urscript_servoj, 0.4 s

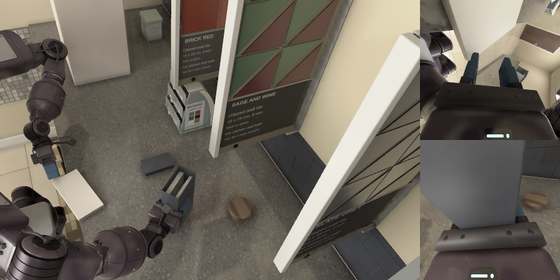R joints 85 82 -118 93 -103 -47 17, 669 -395 1075, 79 62 -1, 62 -79 1, 58. L joints 74 39 -97 136 -163 38 -37, 317 -74 970, 5 -79 -61, 3 -61 79, 42. Torso joints 260. Camera 429 -949 2077, 34 56 -76, 90 -42 9
servoj([1.4879, 1.4326, -2.0604, 1.6250, -1.7917, -0.8117, 0.3047]) # right
rq_move(97) # right
servoj([1.2928, 0.6789, -1.6929, 2.3714, -2.8363, 0.6585, -0.6416]) # left
rq_move(141) # left
set_torso([0.260])

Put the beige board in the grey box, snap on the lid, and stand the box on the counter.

servoj([1.4867, 1.4330, -2.0599, 1.6256, -1.7905, -0.8138, 0.3031]) # right
rq_move(123) # right
servoj([0.8309, 0.8159, -1.4464, 2.3931, -2.8821, 0.4769, -0.9972]) # left
